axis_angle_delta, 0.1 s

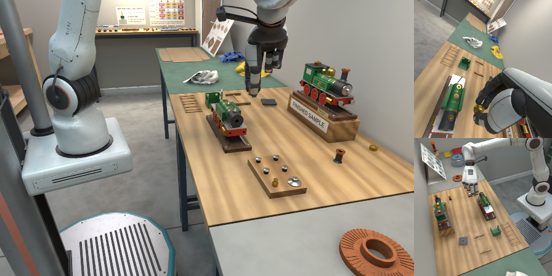R 539 -220 1019, 2 -1 -100, 53 85 1, 17, tips 22 44 177, 33 83 178, 9 82 178, -14 61 80, -31 60 72. Base. Camera 89 -829 1260, 39 79 -48, 90 -44 1

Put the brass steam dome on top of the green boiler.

position: -2.5 2.4 -0.3; rotation: 0.03 0.12 0.99 9.1; gripper: 0.2; thumb: 0.1 1.1 -0.3; index: -0.1 -0.5 -0.2; middle: 0.0 -0.6 -0.2; ring: 0.0 0.0 0.0; little: 0.1 -0.1 0.0
base: 0.0 0.0 0.0
